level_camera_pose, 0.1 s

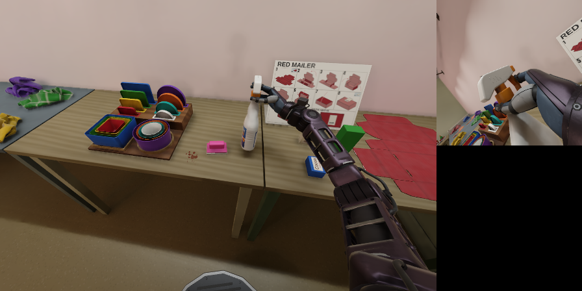R 128 280 534, -100 0 9, 9 -24 97, 67, tips 18 19 107, 18 98 100, 3 98 104, -10 42 96, -18 37 84. Base. Head -6 45. Camera 516, 0 71 71, 100 0 0
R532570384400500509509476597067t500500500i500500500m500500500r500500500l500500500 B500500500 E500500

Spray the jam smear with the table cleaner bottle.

R528568376400500499499485599053t496528492i502493503r502489493l502494496
